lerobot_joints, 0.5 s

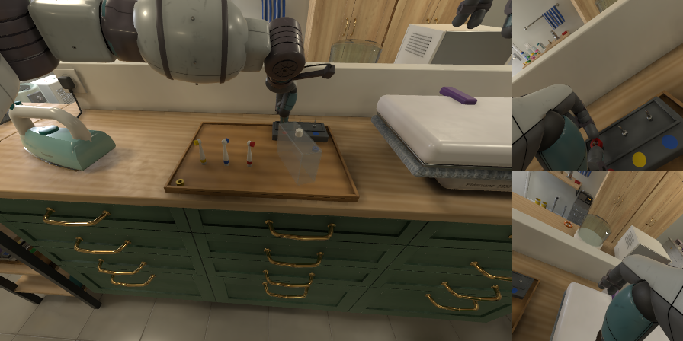R joints 149 48 -75 104 -98 96 -126, 730 -185 321, 0 0 -100, 100 0 0, 119, tips 21 -14 152, 30 130 154, 6 130 155. L joints 145 39 -107 103 65 -74 83, 839 129 46, 3 1 -100, -97 -24 -3, 3, tips 24 -41 133, 27 -75 135, 8 -54 86. Torso joints 287. Camera 257 26 345, 73 24 -65, 31 -95 0
{"right_j1.pos": 148.5, "right_j2.pos": 47.8, "right_j3.pos": -74.9, "right_j4.pos": 103.9, "right_j5.pos": -98.3, "right_j6.pos": 96.5, "right_j7.pos": -125.7, "right_grip.pos": 100, "right_thumb_x.pos": 21.3, "right_thumb_y.pos": -13.5, "right_thumb_z.pos": 151.9, "right_index_x.pos": 30.0, "right_index_y.pos": 129.6, "right_index_z.pos": 153.6, "right_middle_x.pos": 5.7, "right_middle_y.pos": 130.2, "right_middle_z.pos": 154.5, "left_j1.pos": 145.4, "left_j2.pos": 39.1, "left_j3.pos": -107.2, "left_j4.pos": 103.2, "left_j5.pos": 65.0, "left_j6.pos": -74.4, "left_j7.pos": 82.8, "left_grip.pos": 3, "left_thumb_x.pos": 23.9, "left_thumb_y.pos": -40.7, "left_thumb_z.pos": 133.1, "left_index_x.pos": 26.6, "left_index_y.pos": -74.6, "left_index_z.pos": 134.9, "left_middle_x.pos": 8.3, "left_middle_y.pos": -54.0, "left_middle_z.pos": 86.1, "t1.pos": 286.5}

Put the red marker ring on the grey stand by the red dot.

{"right_j1.pos": 148.5, "right_j2.pos": 47.8, "right_j3.pos": -74.9, "right_j4.pos": 103.9, "right_j5.pos": -98.3, "right_j6.pos": 96.5, "right_j7.pos": -125.7, "right_grip.pos": 100, "right_thumb_x.pos": 21.2, "right_thumb_y.pos": -13.5, "right_thumb_z.pos": 151.9, "right_index_x.pos": 30.0, "right_index_y.pos": 129.5, "right_index_z.pos": 153.6, "right_middle_x.pos": 5.7, "right_middle_y.pos": 130.2, "right_middle_z.pos": 154.5, "left_j1.pos": 144.5, "left_j2.pos": 39.1, "left_j3.pos": -107.3, "left_j4.pos": 103.4, "left_j5.pos": 64.0, "left_j6.pos": -74.0, "left_j7.pos": 83.4, "left_grip.pos": 1, "left_thumb_x.pos": 24.1, "left_thumb_y.pos": -42.2, "left_thumb_z.pos": 132.6, "left_index_x.pos": 26.6, "left_index_y.pos": -73.2, "left_index_z.pos": 134.4, "left_middle_x.pos": 8.3, "left_middle_y.pos": -54.0, "left_middle_z.pos": 86.2, "t1.pos": 286.5}
